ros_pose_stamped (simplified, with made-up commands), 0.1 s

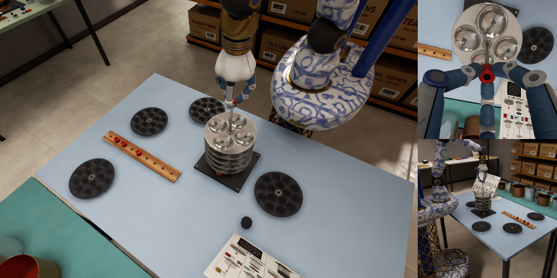R 421 -129 1107, -1 1 -100, 26 97 0, 15, tips 0 -16 147, 13 7 147, -14 8 146. Base. Camera 798 46 1515, -48 -33 -82, -53 85 -3
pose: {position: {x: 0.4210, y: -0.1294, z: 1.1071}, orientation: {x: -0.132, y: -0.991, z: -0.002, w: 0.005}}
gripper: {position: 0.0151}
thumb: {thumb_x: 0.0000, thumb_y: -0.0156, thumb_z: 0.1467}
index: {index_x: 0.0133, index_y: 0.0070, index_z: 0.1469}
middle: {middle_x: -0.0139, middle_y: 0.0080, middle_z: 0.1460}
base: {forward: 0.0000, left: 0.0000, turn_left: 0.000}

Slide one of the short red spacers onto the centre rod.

pose: {position: {x: 0.4210, y: -0.1298, z: 1.1018}, orientation: {x: -0.132, y: -0.991, z: -0.001, w: 0.004}}
gripper: {position: 0.0002}
thumb: {thumb_x: 0.0000, thumb_y: -0.0070, thumb_z: 0.1426}
index: {index_x: 0.0028, index_y: -0.0014, index_z: 0.1408}
middle: {middle_x: -0.0040, middle_y: 0.0031, middle_z: 0.1411}
base: {forward: 0.0000, left: 0.0001, turn_left: 0.000}
